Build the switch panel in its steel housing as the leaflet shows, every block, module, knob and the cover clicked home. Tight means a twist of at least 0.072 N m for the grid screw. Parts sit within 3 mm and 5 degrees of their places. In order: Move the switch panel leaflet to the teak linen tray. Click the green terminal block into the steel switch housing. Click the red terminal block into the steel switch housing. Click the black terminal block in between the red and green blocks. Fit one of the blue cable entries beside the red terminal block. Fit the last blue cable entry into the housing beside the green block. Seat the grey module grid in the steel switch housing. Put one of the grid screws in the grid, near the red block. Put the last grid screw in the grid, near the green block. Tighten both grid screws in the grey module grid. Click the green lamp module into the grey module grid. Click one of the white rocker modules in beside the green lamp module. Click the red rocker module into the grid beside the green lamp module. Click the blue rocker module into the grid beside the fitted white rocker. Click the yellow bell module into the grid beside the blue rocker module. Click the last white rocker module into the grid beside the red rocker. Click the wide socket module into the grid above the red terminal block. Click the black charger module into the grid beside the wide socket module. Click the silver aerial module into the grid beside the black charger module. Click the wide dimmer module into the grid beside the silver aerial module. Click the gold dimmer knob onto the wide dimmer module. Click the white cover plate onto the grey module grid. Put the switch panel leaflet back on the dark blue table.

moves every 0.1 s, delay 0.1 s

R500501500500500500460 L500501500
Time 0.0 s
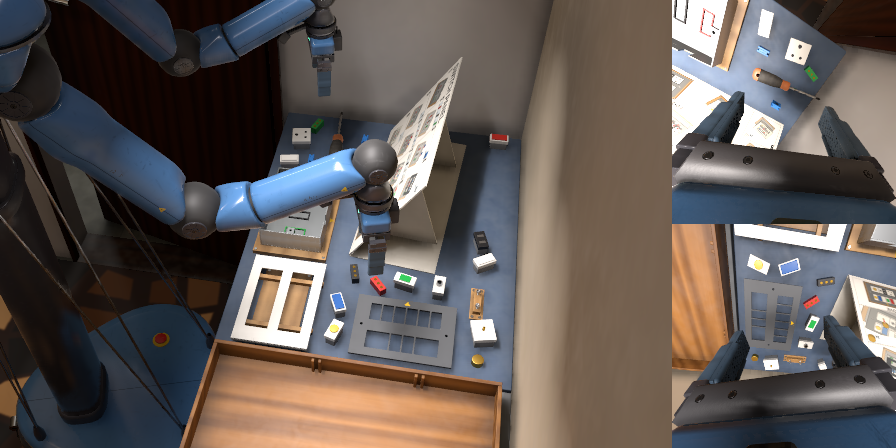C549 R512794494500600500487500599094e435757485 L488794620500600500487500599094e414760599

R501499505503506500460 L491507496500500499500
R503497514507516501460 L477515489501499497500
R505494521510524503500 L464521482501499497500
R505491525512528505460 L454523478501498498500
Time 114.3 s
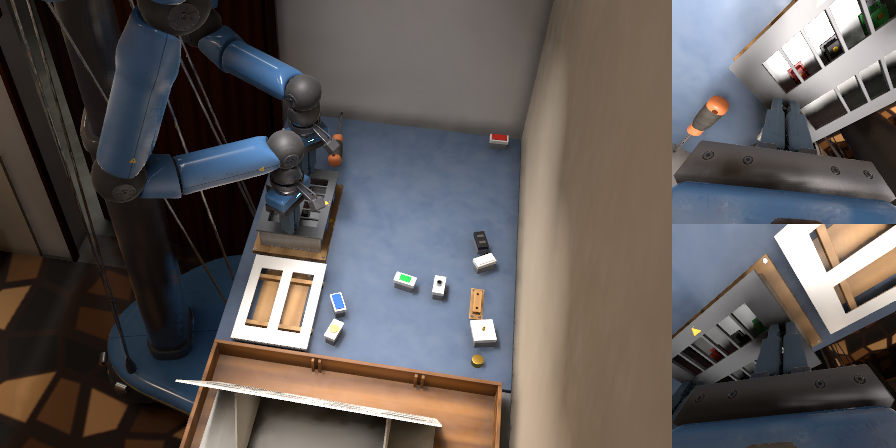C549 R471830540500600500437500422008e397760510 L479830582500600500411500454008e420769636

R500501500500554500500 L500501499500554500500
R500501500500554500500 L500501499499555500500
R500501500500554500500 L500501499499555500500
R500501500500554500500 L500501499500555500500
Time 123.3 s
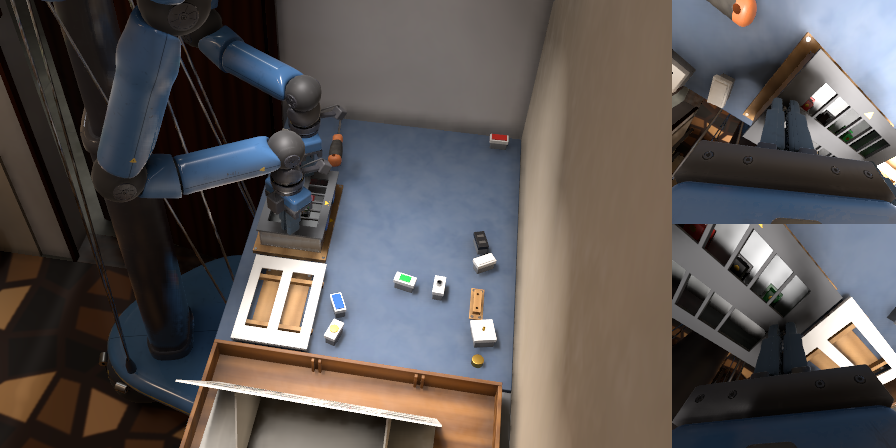C549 R471830540500600500568500427008e398761511 L479830582500600501532500405008e420769636

R500501500500499500510 L500501499500500500510
R500501500500499500507 L500501499500500500507
hold
hold
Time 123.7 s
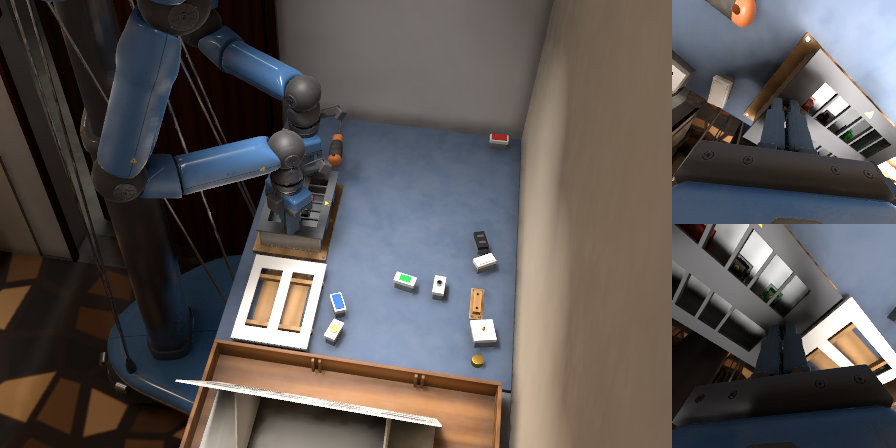C549 R471830540500600500568500427015e398761511 L479830582500600501532501405008e420769636

R500501500
hold
R500501500500497500500 L500501501500496500500
R500501500500477500500 L500501501500476500500
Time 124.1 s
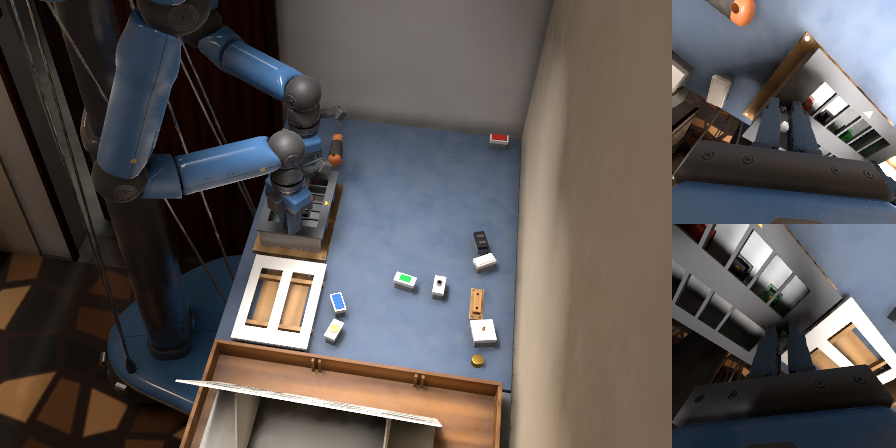C549 R471830540500600500569500427015e398761511 L479830582500600501533500406015e421769636

R500501500500456500500 L500501500500456500500
R500501500500448500500 L500501500500447500500
R500501500500446500500 L500501500500446500500
R500501500500445500500 L499501500500446500500
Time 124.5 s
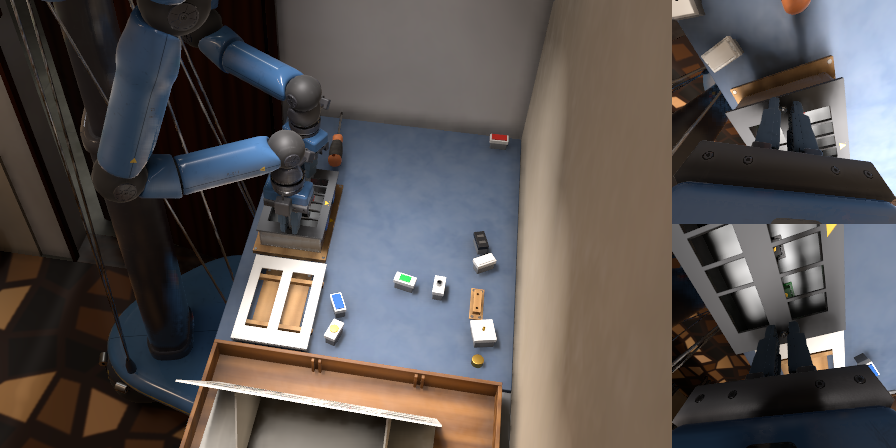C549 R471830540500600500596500473015e398761510 L479830582500600500577500437015e421769636

R500501500500445500500 L499501500500445500500
R500501500500446500500 L500501500500445500500
R500501500500446500500 L500501500500446500500
R500502500500446500500 L500502500500446500500
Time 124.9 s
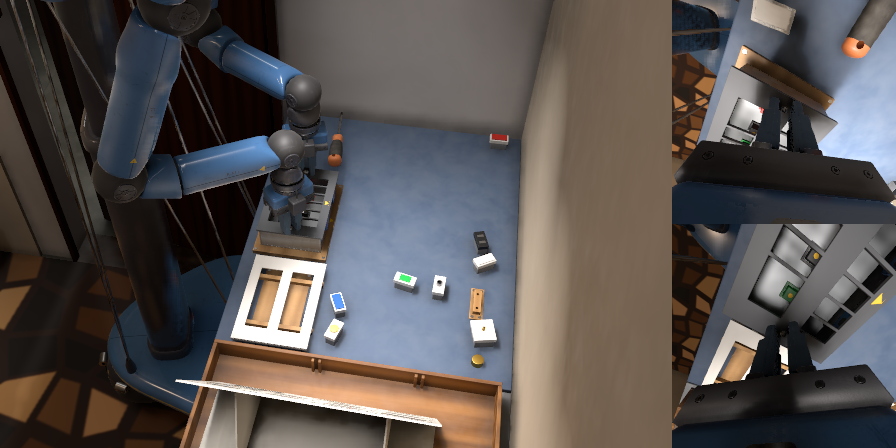C549 R471830540500600500578500562015e398761510 L479830582500600500597500525015e420769636

R500502500500446500500 L500502500500446500500
R499501500500445501500 L500501500500446500500
R499501500500445501500 L500501500500445500500
R500501500500446500500 L500501500500445500500
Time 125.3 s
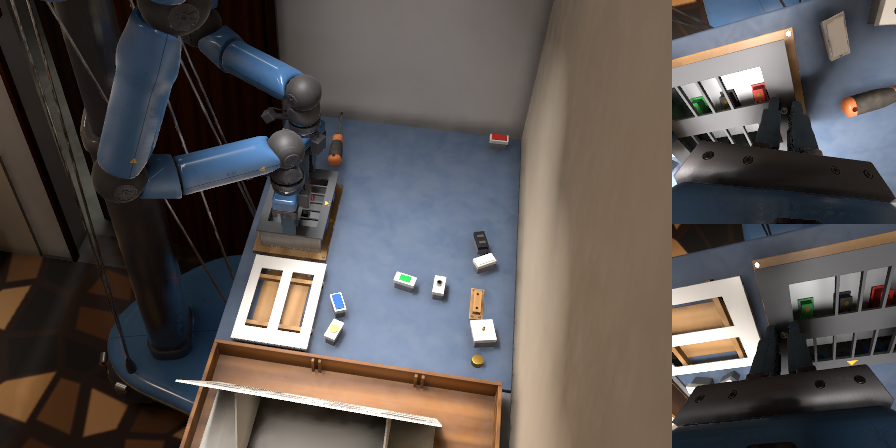C549 R471830540500600500506500600015e398761510 L479830582500600500547500588015e420769636

R501501500500446500500 L500501500500446500500
R500501500500445500500 L500501500500446500500
R500501500500445500500 L500501500500445500500
R500501500500446500500 L500501499500445500500
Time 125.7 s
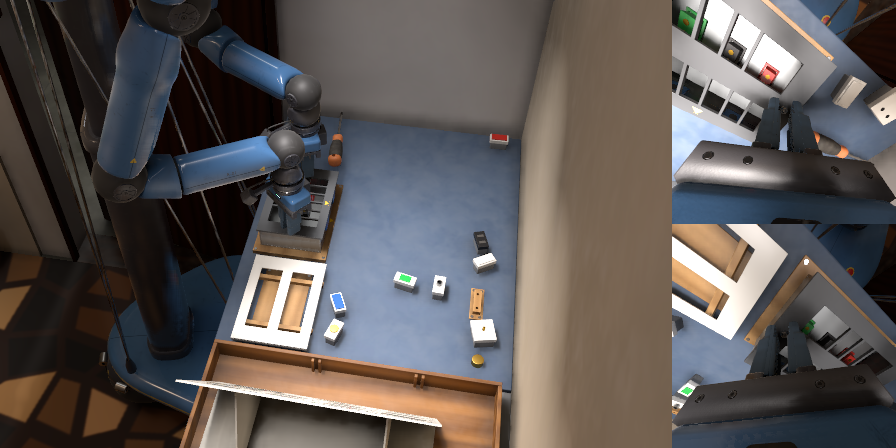C549 R471830540500600500430500572015e398761510 L479830582500600500466500594015e420769636

R500501500500446500500 L500501499500446500500
R500501500500445500500 L500501500500446500500
R500501500500446500500 L500501500500446500500
R500501500500446500500 L500501500500445500500
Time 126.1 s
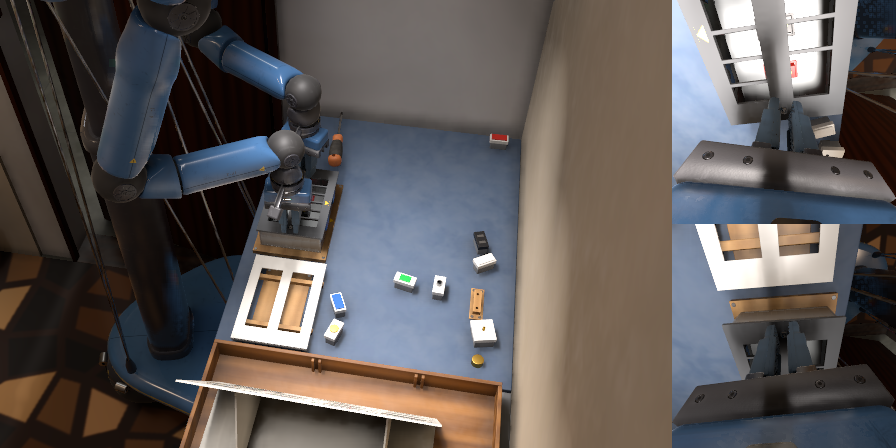C549 R471830540500600500400500497015e398761510 L479830582500600500408500538015e420769636

R500501500500445500500 L500501500501445500500
R500502500500446500500 L500501500501446500500
R500502500500450500485 L500501500500450499485
R500501500500469500500 L500502500500469499500
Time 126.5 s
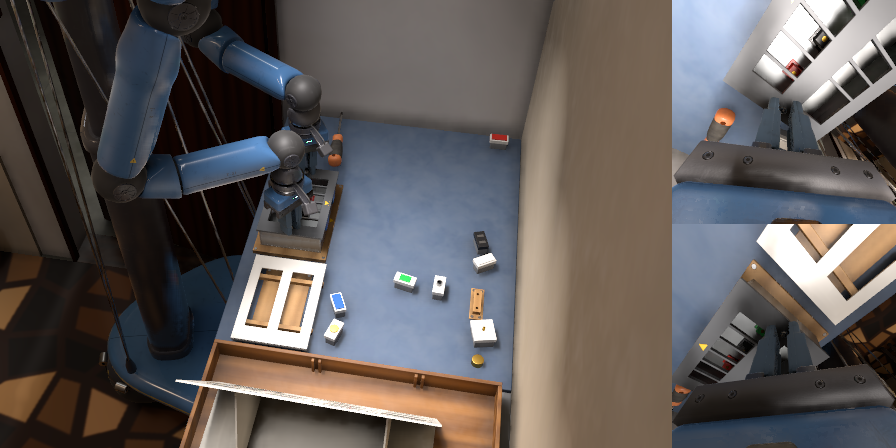C549 R471830540500600500434500425015e398761510 L479830582500600500409500458015e421769636

R500501500500489500500 L500502500500489500500
hold
hold
hold
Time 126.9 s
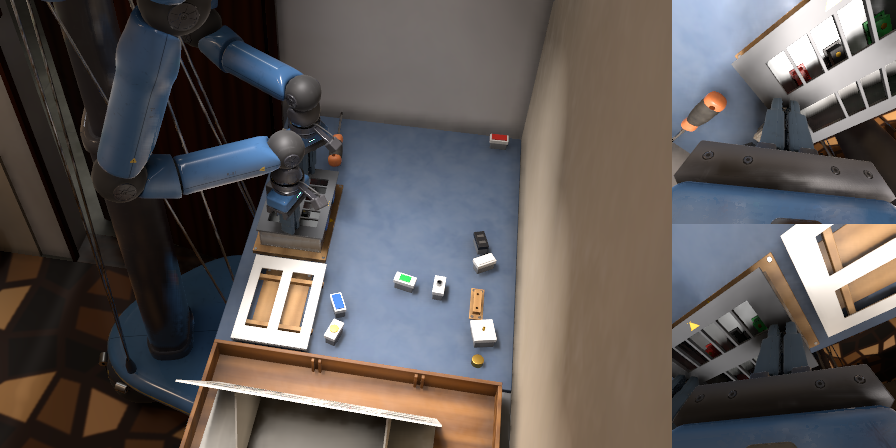C549 R471830540500600500449500414008e398761510 L479830582500600500419500442008e420769636

R500501500500504500500 L500501500500504500500
R500501500500523500500 L500501500500523500500
R500501500500544500500 L500501500500544500500
R500501500500552499500 L500501500500553500500
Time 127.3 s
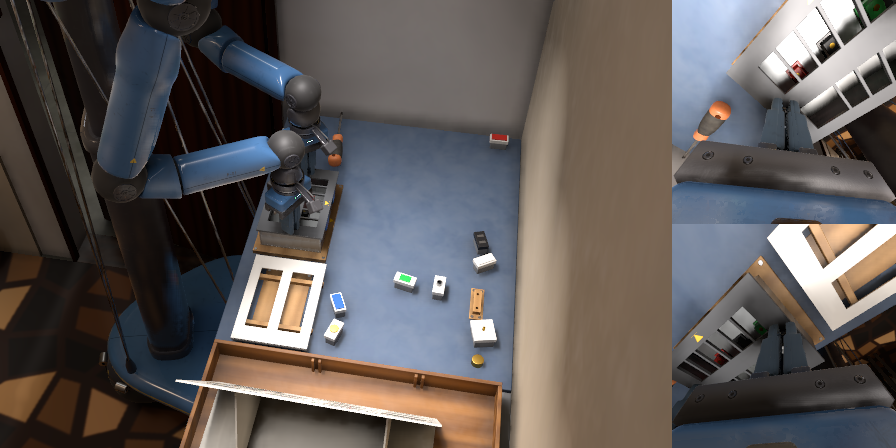C549 R471830540500600500430500429008e398761510 L479830582500600500407500463008e420769636

R500501500500554499500 L500501500500554500500
R500501500500554500500 L500501500500554500500
R500501500500554500500 L500501500500554500500
R500501500500555500500 L500501500500554501500
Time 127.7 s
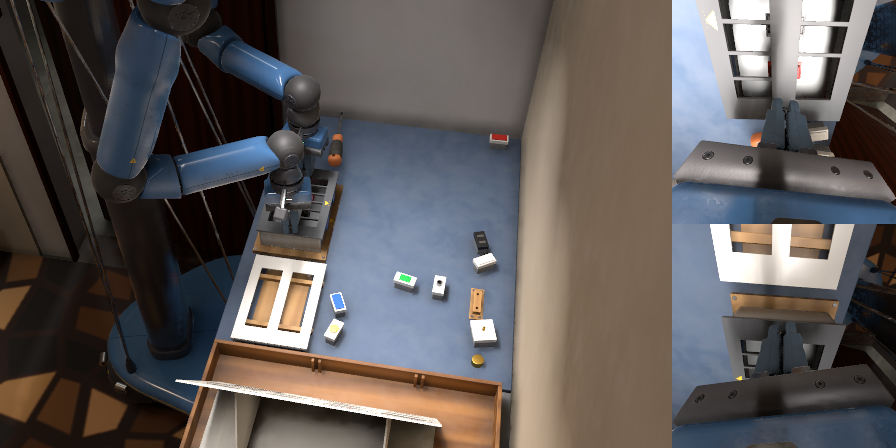C549 R471830539500600500400500503008e398760510 L479830582501600500410501544008e420769636

R500501500500555500500 L500501500500555501500
R500501500500554500500 L500500500500555500500
R500501500500554500500 L500500500500554500500
R500501500500555500500 L500500500500554500500
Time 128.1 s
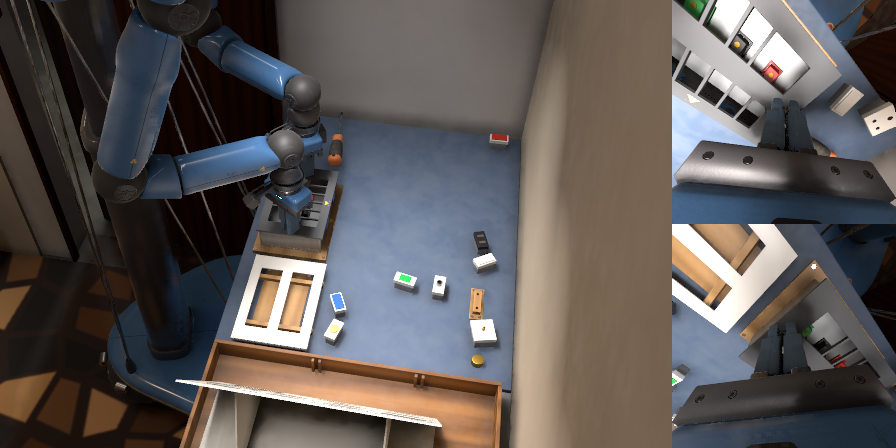C549 R471830540500600500435500576008e398761510 L479830582500600500472500596008e420769636

R500501500500555500500 L500500499500554500500
R500501500500554500500 L500500499500555500500
R500501500500554500500 L500500499500555500500
R500501500500555500500 L500500499500554500500
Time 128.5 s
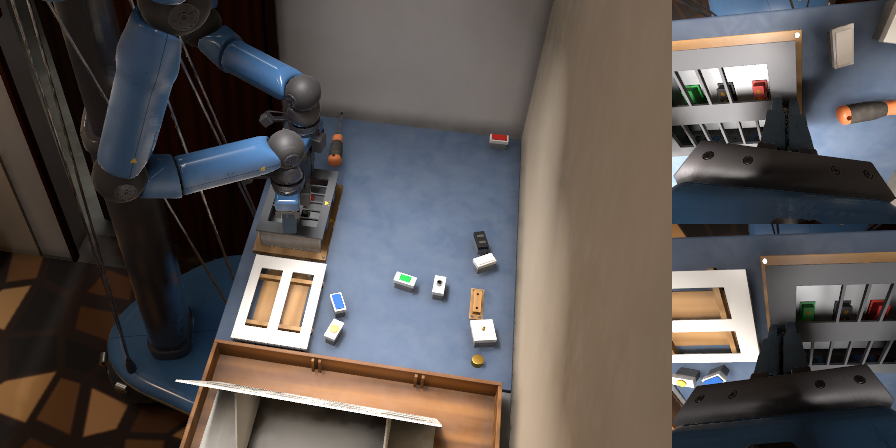C549 R471830540500600500513500599008e398761510 L479830582500600500552500585008e420769636

R500501500500555500500 L500500499500554500500
R500501500500554500500 L500500499500555500500
R500501500500554500500 L500500499500555500500
R500501500500555500500 L500500499500554500500
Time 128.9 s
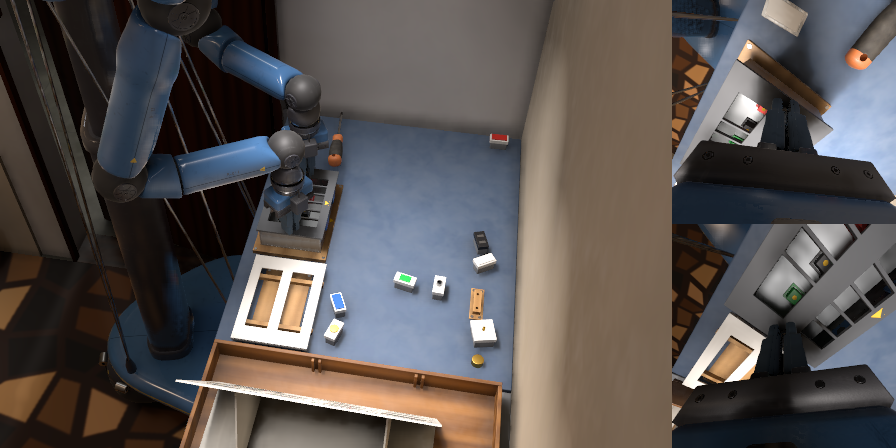C549 R471830540499600500582500557008e398761511 L479830582500600500598500518008e420769636

R500501500500555500500 L500500499500554500500
R500501500500554500500 L500500499500555500500
R500501500500554500500 L500500499500555501500
R500501500500554500500 L500500499500554500500
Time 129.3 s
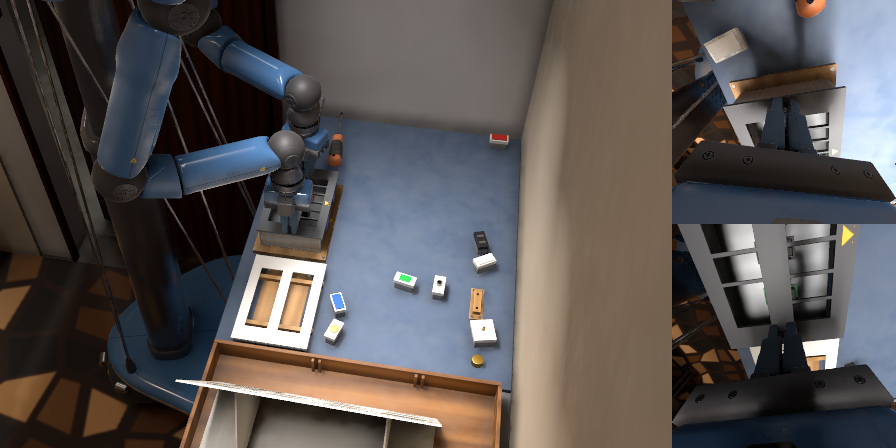C549 R471830540500600500597500477008e398761511 L479830582500600500580500440008e420769636

R500501500500551500500 L500500499500551500500
R500501500500532500500 L500500499500532500500
R500501500500511500500
hold
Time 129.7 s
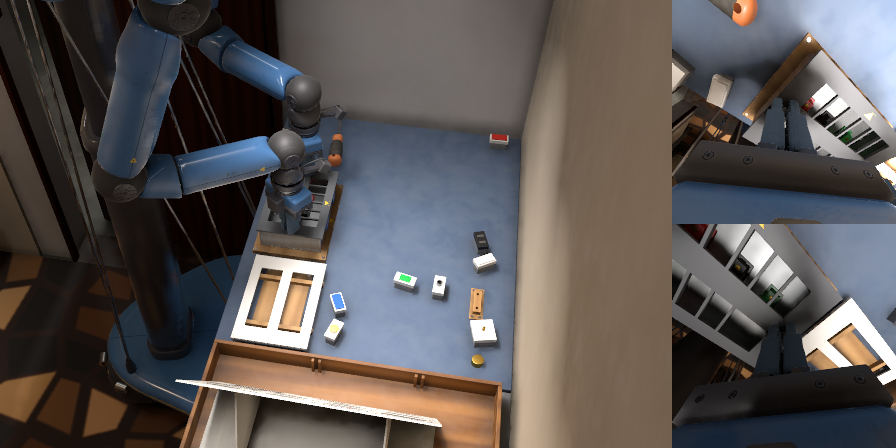C549 R471830540500600500568500427008e398761511 L479830582500600500533500405008e420769636

L500500499500500500500
R500501500500500500510 L500500499500500500510
R500501500500500500507 L500500499500500500507
hold
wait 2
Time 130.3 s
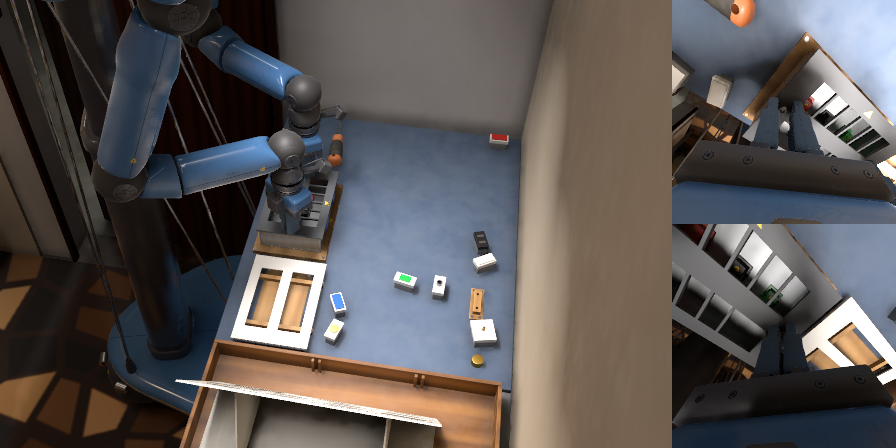C549 R471830540500600500568500427008e398761511 L479830582500600500532500405017e421769636

L499502501
R500501500500496500500 L499502501500496500500
R500501500500477500500 L500501500500476500500
R499501500500456500500 L500501500500456500500
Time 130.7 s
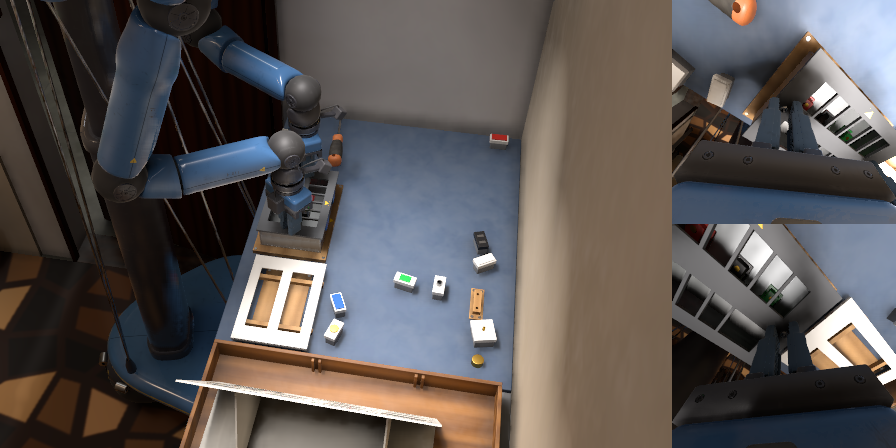C549 R471830540500600500570500428015e398761511 L479830582500600500534500406015e420769636

R499501500500447500500 L500501500500447500500
R500501500500446500500 L500501500500446500500
R500501500500446500500 L500501500500446500500
R500501500500446500500 L500501500500446500500
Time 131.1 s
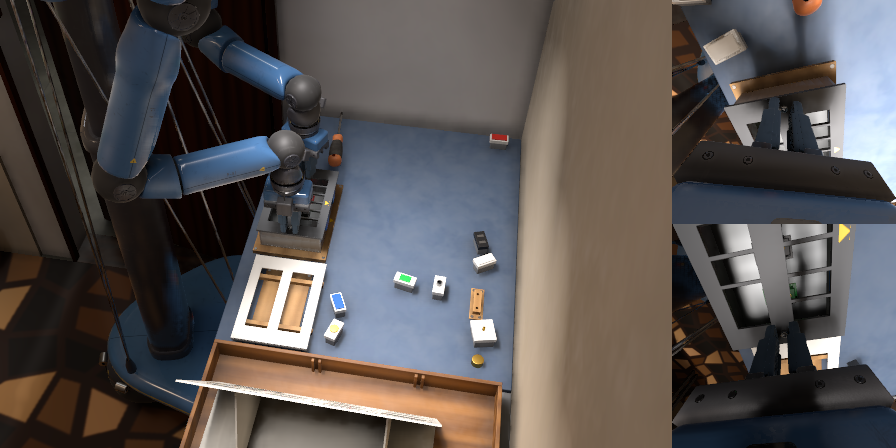C549 R471830540500600500600500494015e398761510 L479830582500600500589500454015e420769636

R500501500500445500500 L500501500500445500500
R500501500500445500500 L500501500500445500500
R500501500500446500500 L500501500500446500500
R500501500500446500500 L500501500500446500500
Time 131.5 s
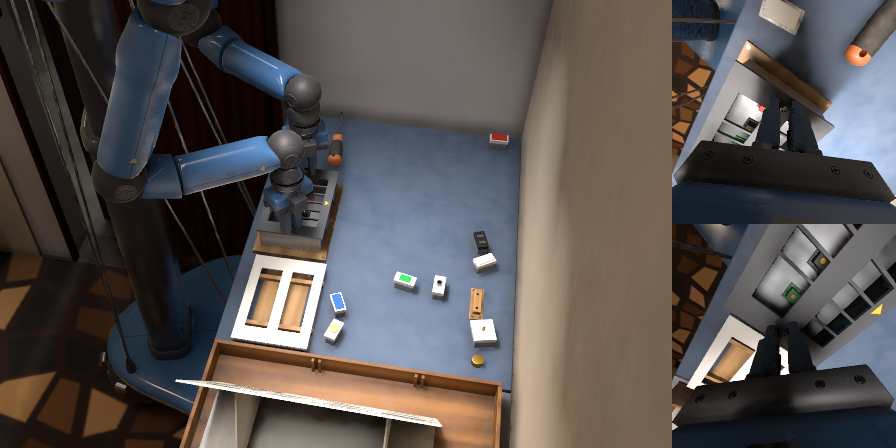C549 R471830540500600500578500562015e398761510 L479830582500600500597500525015e420769636

R500501500500446500500 L500502500500445500500
R500501500500445500500 L500502500500445500500
R500501500500445500500 L500501500500446500500
R500501500500446500500 L500501500500446500500
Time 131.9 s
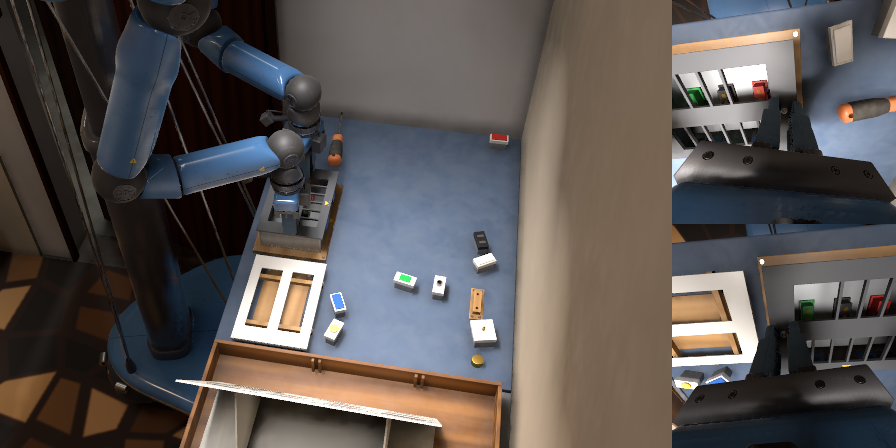C549 R471830540500600500496500600015e398760510 L479830582500600500537500593015e420769636

R500501500499446500500 L500501500500446500500
R500502500499446500500 L500501500500446500500
R500502500500445500500 L500501500500445500500
R500501500500445500500 L500501500500445500500
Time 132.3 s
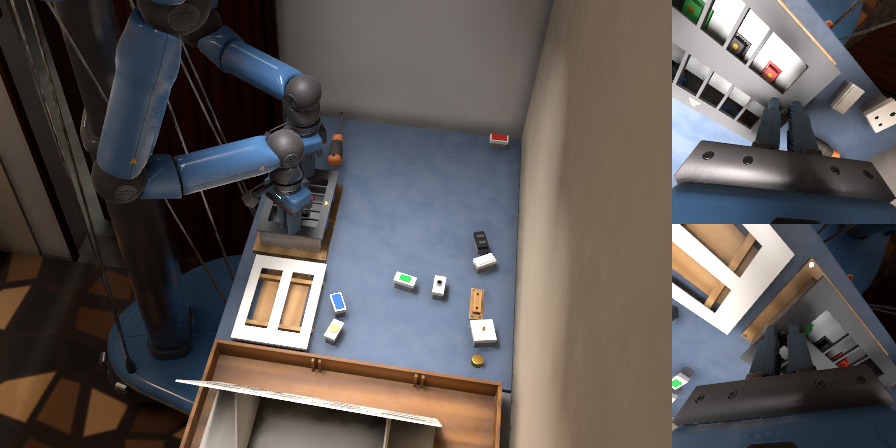C549 R471830540500600500424501565015e398760510 L479830582500600500456500590015e420769636

R500501500500446500500 L500501500500446500500
R500501500500446500500 L500501500500446499500
R500501500500445500500 L500501500500445499500
R500501500500445500500 L500501500500445500500
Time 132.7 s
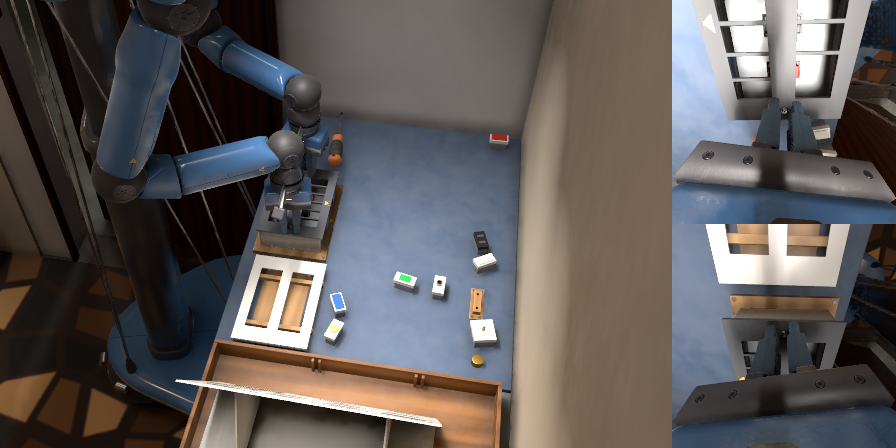C549 R471830540500600500401500487015e398760510 L479830582500600500404500528015e420769636

R500501500500446500500 L500501500500446500500
R500501500500450500485 L500501500500450500485
R500501500500469500500 L500501500500469500500
R500501500500489500500 L500501500500489500500
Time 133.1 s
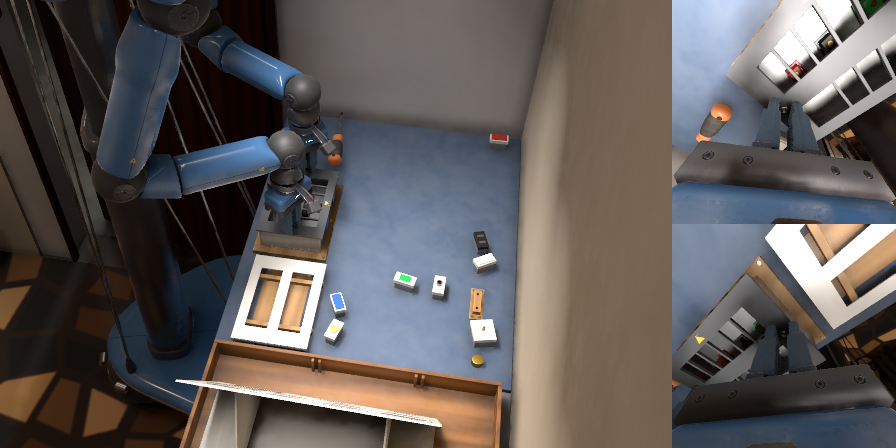C549 R471830540500600500441500419015e398760510 L479830582500600500413500450015e420769636

hold
hold
hold
R500501500500504500500 L500502500500504500500
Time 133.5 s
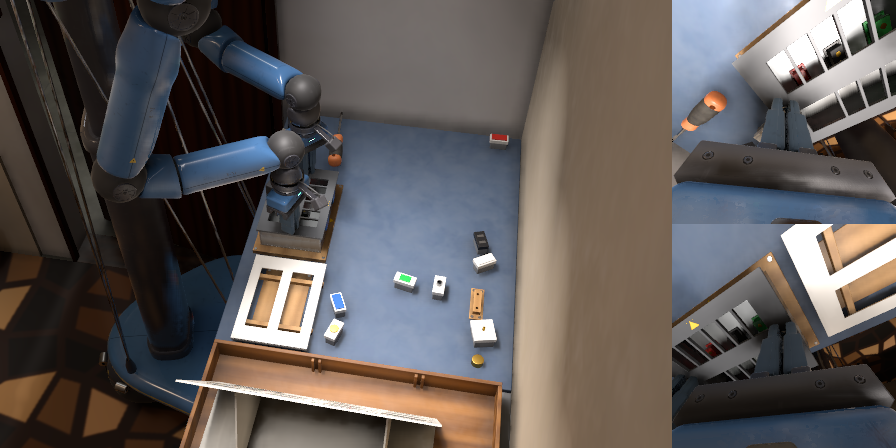C549 R471830540500600500450500414008e398760510 L479830582500600500419500442007e420769636

R500501500500523500500 L500502500500523500500
R500501500500544500500 L500502500500544500500
R500501500500553500500 L500502500500553500500
R500501500500554500500 L500502500500554500500
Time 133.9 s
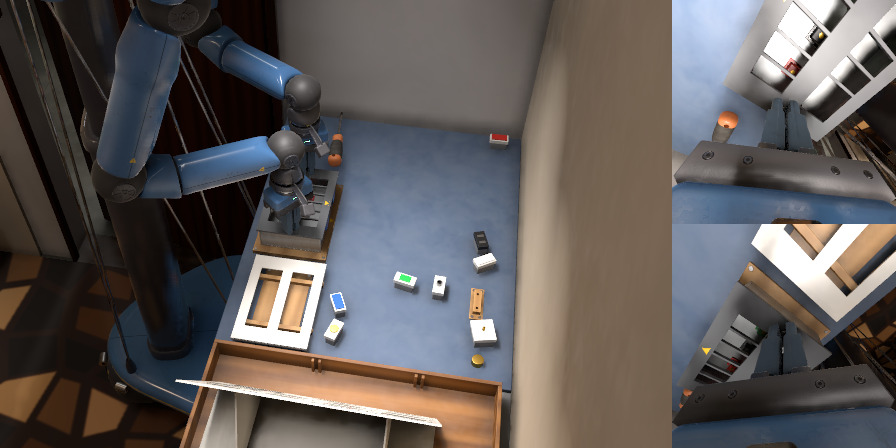C549 R471830540500600500423500436008e398760510 L479830582500600500404500473007e420769636

R500501500500554500500 L500502500500554500500
R500501500500554500500 L500502500500554500500
R500501500500555500500 L500501500500555500500
R500501500500555500500 L500501500500555500500
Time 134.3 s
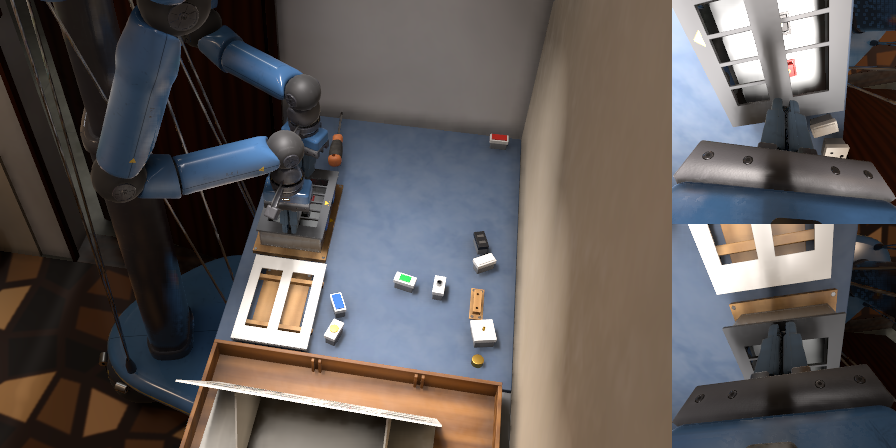C549 R471830540500600500403500524008e397760510 L479830582500600500421500561007e420769636

R500501500500554500500 L500501500500554500500
R500501500500554500500 L500501500500554500500
R500501500500555500500 L500501499500555500500
R500501500500555500500 L500501499500555500500
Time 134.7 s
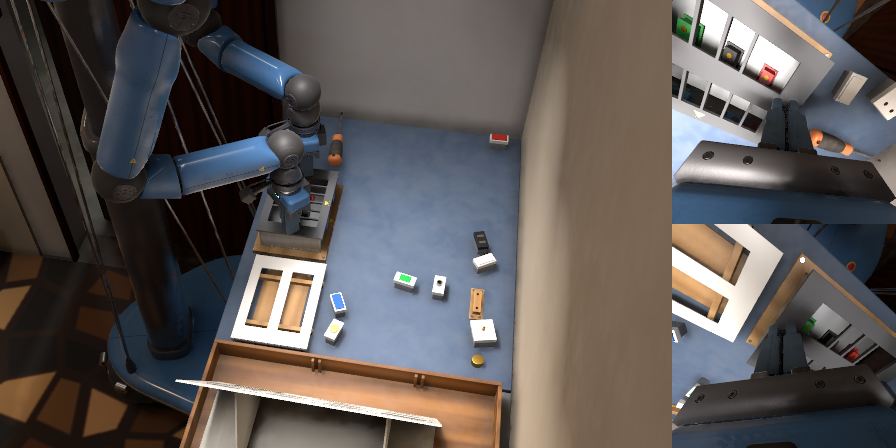C549 R471830540500600500453500588008e398760510 L479830582500600500492500600007e420769636

R500501500500554500500 L500501499500554500500
R500501500500554500500 L500501499500554501500
R500501500500555500500 L500501499500555501500
R500501500500555500500 L500501499500555500500
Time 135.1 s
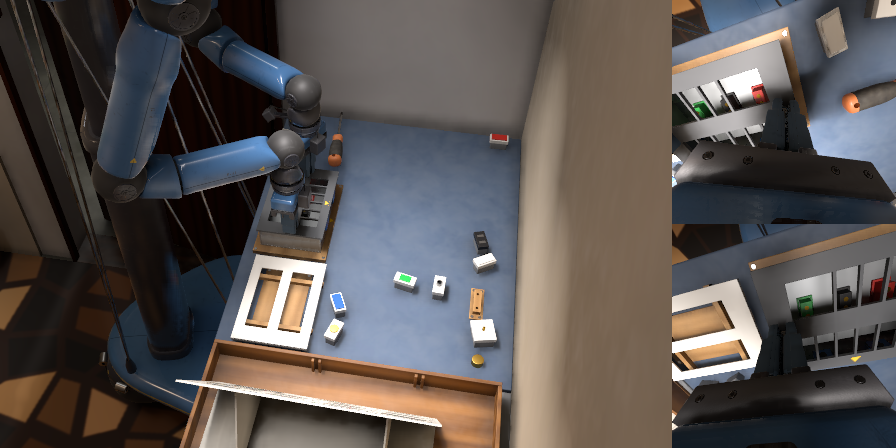C549 R471830540500600500533500594008e398760510 L479830582500600500569500573007e420769636

R500501500500554500500 L500501499499554500500
R500501500500554500500 L500501499499554500500
R500501500500555500500 L500501499500555500500
R500501500500555500500 L500501499500555500500
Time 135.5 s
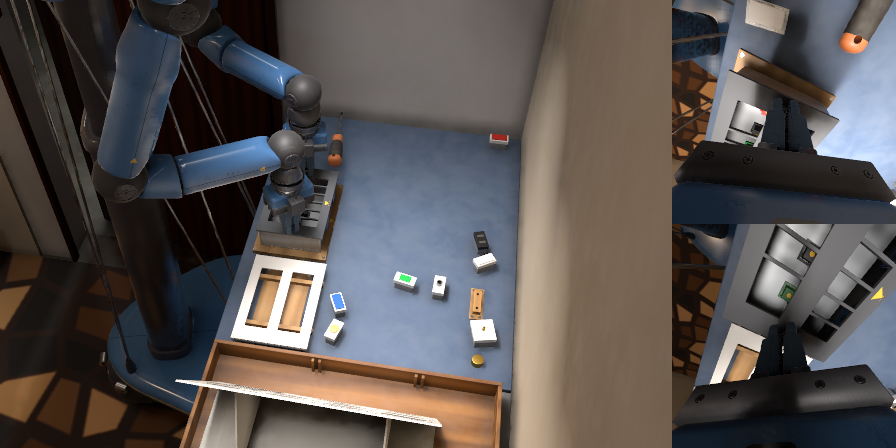C549 R471830540500600500588500548008e398761510 L479830582500600500600500509007e420769636

R500501500500554500500 L500501499500554500500
R500501500500554500500 L500501499500554500500
R500501500500555500500 L500501499500555501500
R500501500500551500500 L500501499500551501500
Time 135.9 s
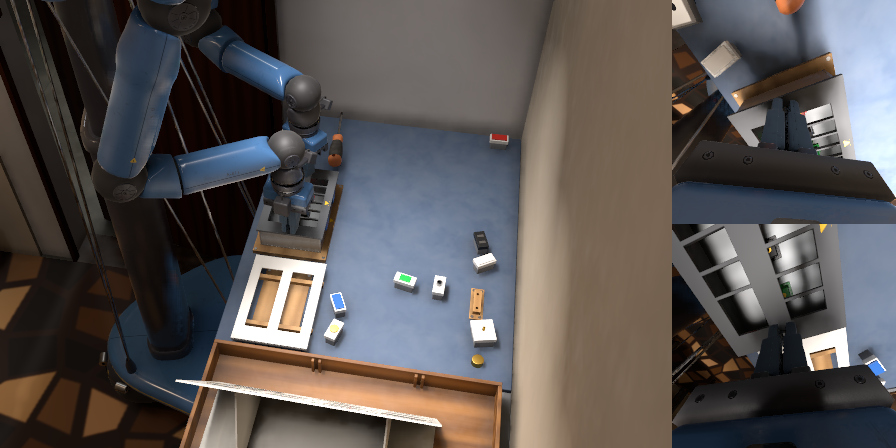C549 R471830540500600500595500467008e398761511 L479830582500600501573500432007e420769636

R500501500500531500500 L500501499499531500500
R500501500500511500500 L500501499499510500500
hold
L500501499500500500500
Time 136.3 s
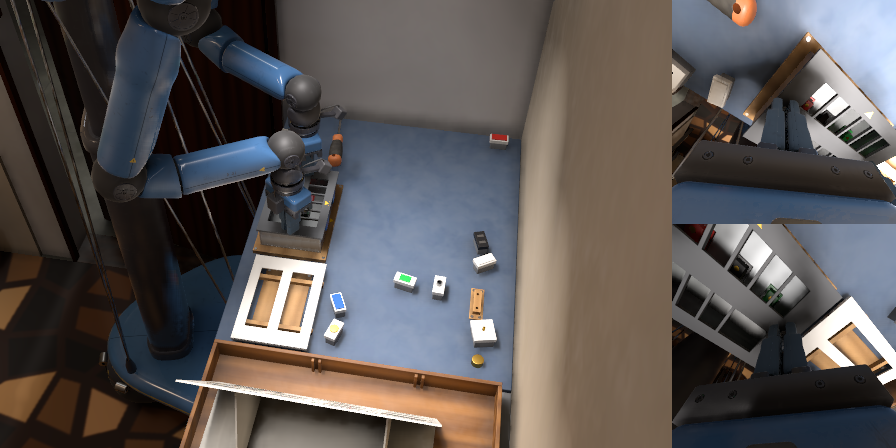C549 R471830540500600500568500426008e398761511 L479830582500600500532500405007e420769636

R500501500500499500510 L500501499500500500510
R500501500500499500507 L500501499500500500508
hold
hold
R500501500500496500500 L500501500500495500500
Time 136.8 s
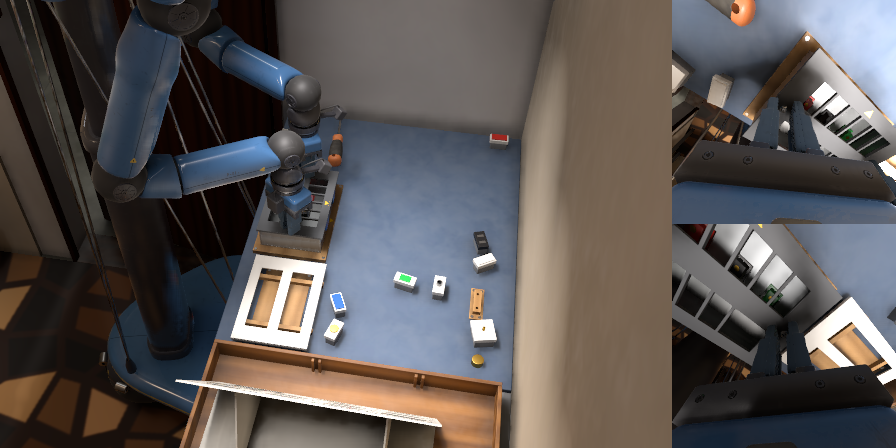C549 R471830540500600500568500427016e398761511 L479830582500600500532500405017e420769636

R500501500500477500500 L500501501500476500500
R500501500500457500500 L500501501500456500500
R500501500500448500500 L500501500500448500500
R500501500500446500500 L500501500500446500500
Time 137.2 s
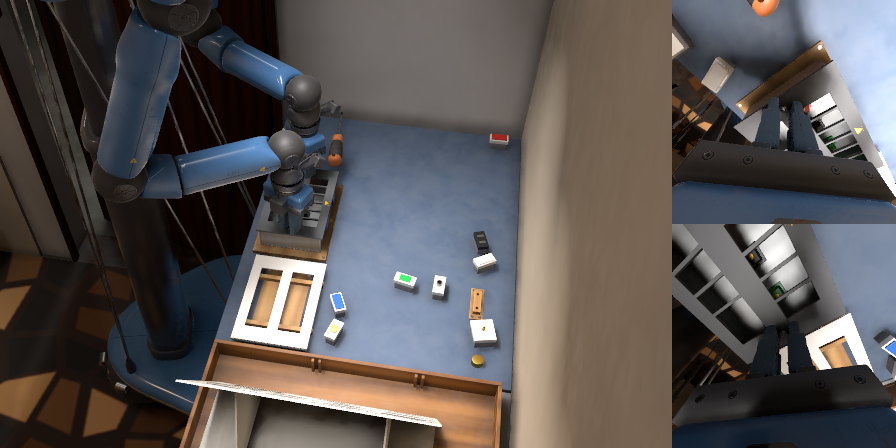C549 R471830540500600500589500454015e398761511 L479830582500600500563500422015e420769636

R500501500500445500500 L500501500500445500500
R500501500500445500500 L500502500500445500500
R500501500500446500500 L500502500500446500500
R500501500500446500500 L500501500500446500500
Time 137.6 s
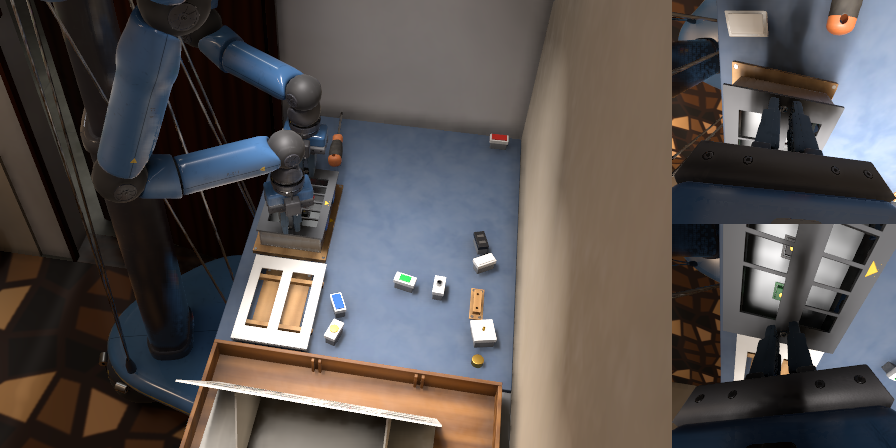C549 R471830540500600500594500535015e398761510 L479830582500600500600500494015e420769636

R500501500500445500500 L500501500500445500500
R500501500500445500500 L500501500500445500500
R500502500500446500500 L500501500500446500500
R500502500500446500500 L500501499500446500500
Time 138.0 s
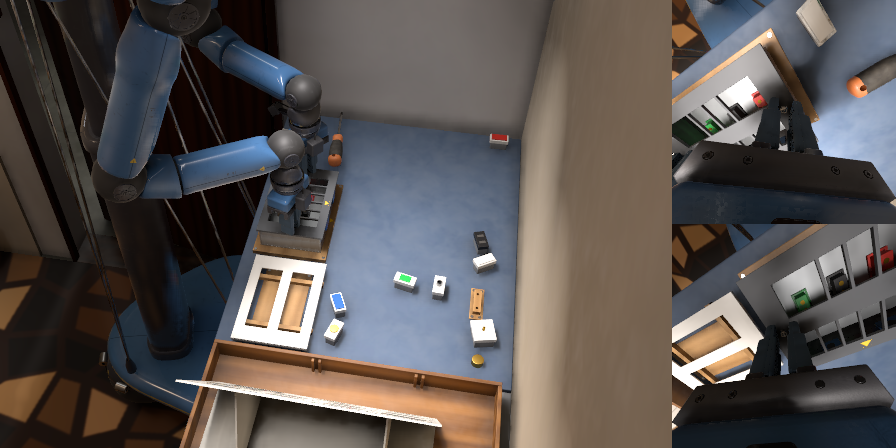C549 R471830540500600500537500593015e398760510 L479830582500600500571500570015e420769636

R499501500500446500500 L500501499500446500500
R499501500499445500500 L500501500500446500500
R500501500499445500500 L500501500500446500500
R500501500500446501500 L500501500500445500500
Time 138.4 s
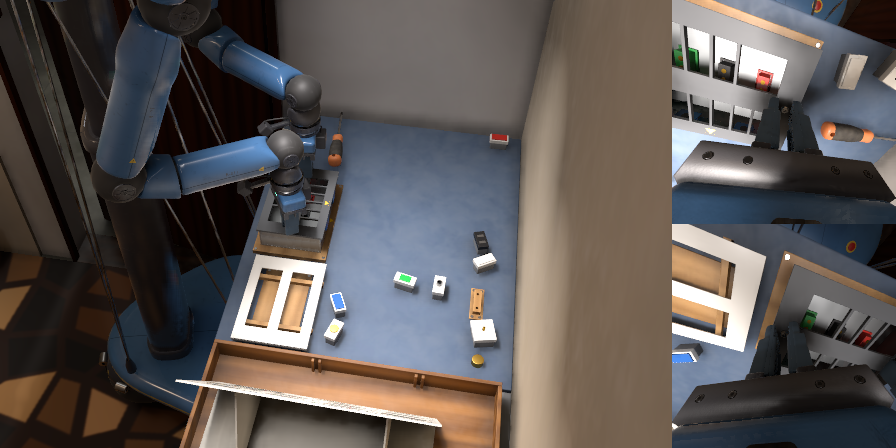C549 R471830540500600500466500594015e397760510 L479830582500600500507500600015e420769636

R500501500500446500500 L500501500500445500500
R500501500500446500500 L500501500500446500500
R500501500500445500500 L500501500500446500500
R501501500500445500500 L500501500500445500500
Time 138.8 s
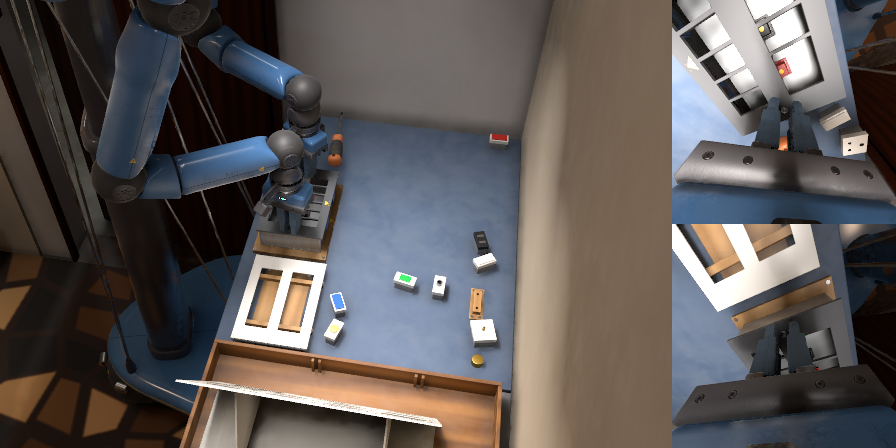C549 R471830540500600500404500528015e398760510 L479830582500600500424500565015e420769636

R500501500500446500500 L500501500500445500500
R500501500500446500500 L500501500500446500500
R500501500500446500500 L500502500500446500500
R500501500500449500485 L500502500501449500485
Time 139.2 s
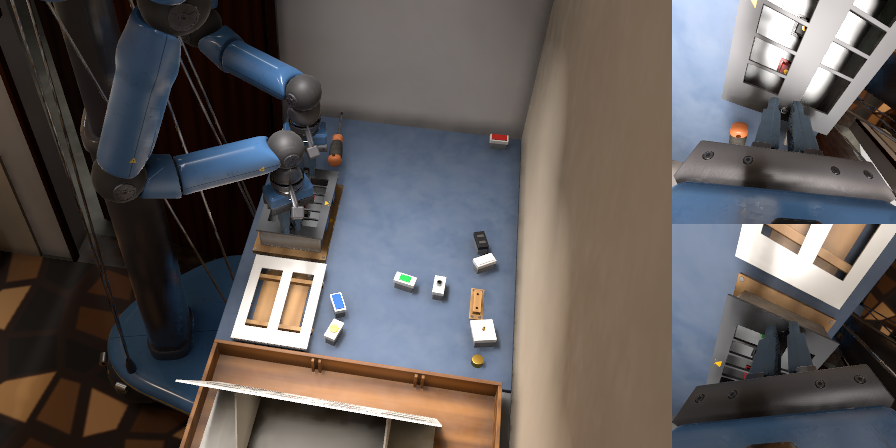C549 R471830540500600500410500457015e398760510 L479830582500600500400500497015e420769636

R500502500500469500500 L500501500501469500500
R500502500500489500500 L500500500500490499500
R500501500
L500502500500500500500
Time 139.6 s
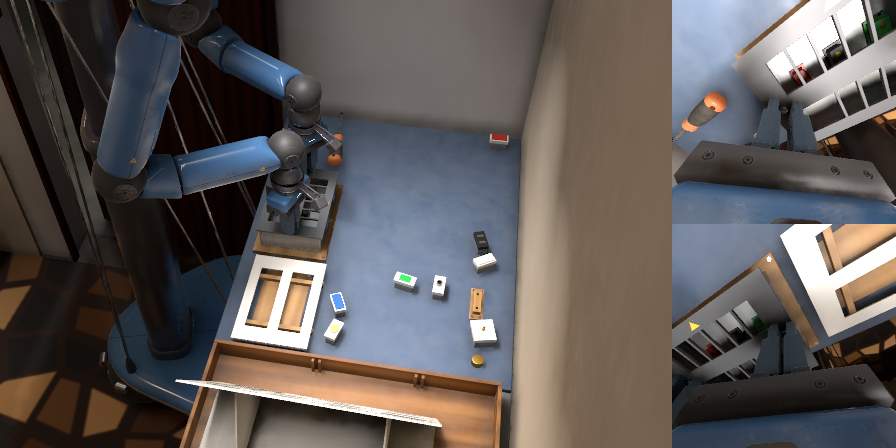C549 R471830540500600500449500414008e398761510 L479830582500600500418500442015e420769636

hold
R500501500500504500500 L500502500500504500500
R500501500500524500500 L500502500500523500500
R500501500500544500500 L500502500500544500500
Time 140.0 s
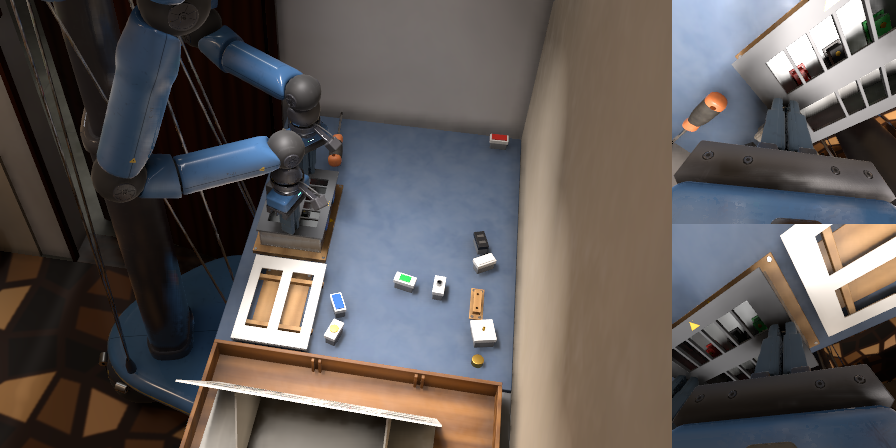C549 R471830540500600500448500415007e398761510 L479830582500600500417500444007e420769636

R500501500500552500500 L500502500500553500500
R500501500500554500500 L500502500500554500500
R500501500500555500500 L500502500500555500500
R500502500500555500500 L500502500500555500500
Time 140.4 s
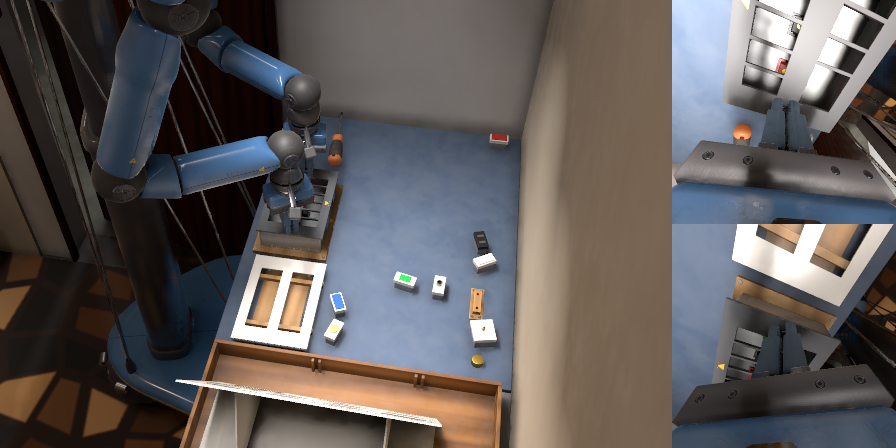C549 R471830540500600500404500472007e398760510 L479830582501600500401501513007e420769636

R500502500500555500500 L500502500500554500500
R500502500500555500500 L500501500500555500500
R500502500500555500500 L500501500500555501500
R500502500500555500500 L500501500500555501500
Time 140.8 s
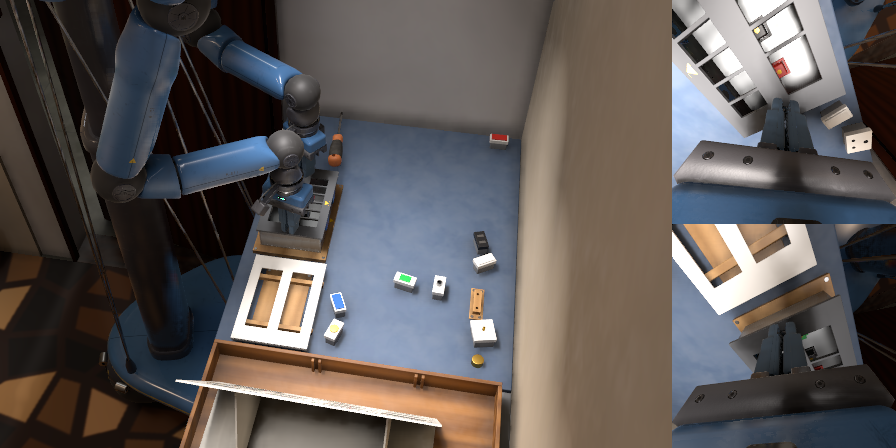C549 R471830539500600500410500543007e397760510 L479830582501600500435501576008e420769636

R501502500500555500500 L501501500500555500500
R501502500500555500500 L501501499500555500500
R500502500500555500500 L500501499500555500500
R500502500500555500500 L500501500500555500500
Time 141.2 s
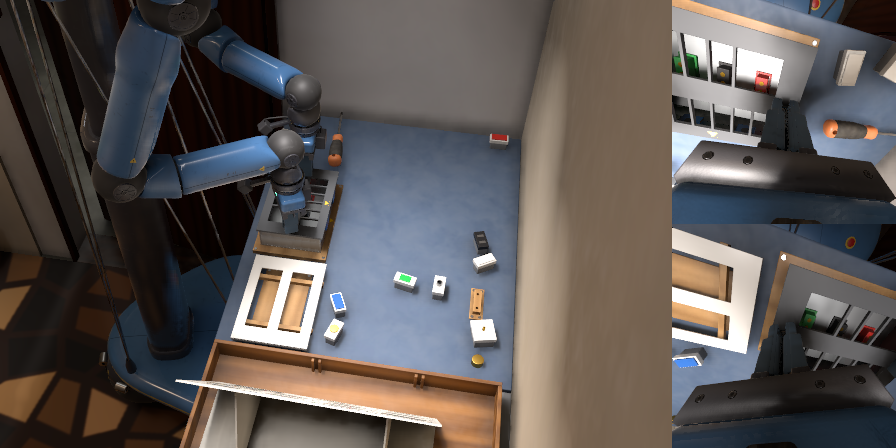C549 R471830540500600500482500598007e398761510 L479830582500600500523500597008e420769636

R500502500500555500500 L500501499500555500500
R501502500500555500500 L500501499500555500500
R500502500500555500500 L500501500500555500500
R500502500500554500500 L500501500500555500500
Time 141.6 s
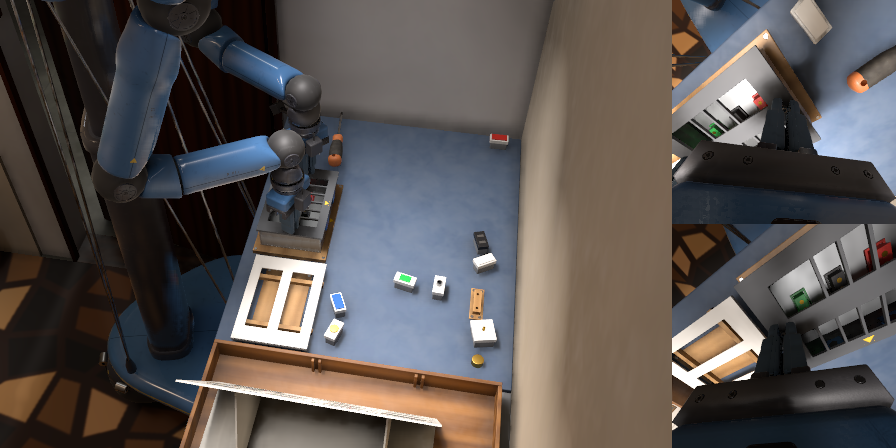C549 R471830540499600500561500579007e398761510 L479830582500600500588500548008e420769636

R500502500500554500500 L500501500500554500500
R500502500500555500500 L500501500500554500500
R500502500500555500500 L500501500500555500500
R500502499500555500500 L500501500500555501500
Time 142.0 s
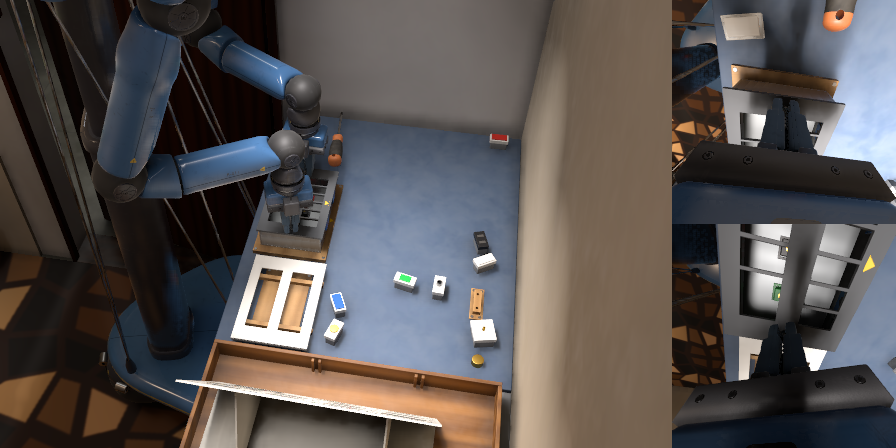C549 R471830540500600500600500509007e398761511 L479830582500600500595500468008e420769636

R500502499500555500500 L500501500500555501500
R500502499500551500500 L500501499500551500500
R500502500499532500500 L500501499500532499500
hold
